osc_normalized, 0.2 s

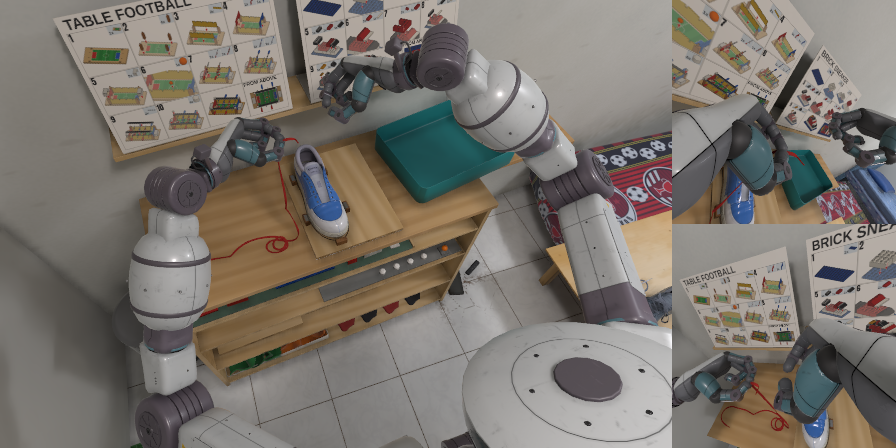R 797 42 1227, -6 71 -70, 100 0 -9, 3, tips 24 42 133, 27 75 135, 9 55 93. L 806 141 1167, -10 -94 -33, -99 11 0, 0, tips 24 -49 133, 28 -64 136, 9 -56 78. Base. Camera 176 271 1826, 51 -20 -84, -37 -93 0

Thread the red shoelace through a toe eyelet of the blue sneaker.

[0.000, -0.003, -0.002, 0.000, 0.000, 0.000, 0.95, 0.000, 0.000, 0.000, 0.000, 0.000, 0.000, 0.000, 0.000, 0.000, 0.000, 0.000, 0.000, 0.000, 0.000, 0.000, 1.00, 0.000, 0.000, 0.000, 0.000, 0.000, 0.000, 0.000, 0.000, 0.000, 0.000, 0.000, 0.000]
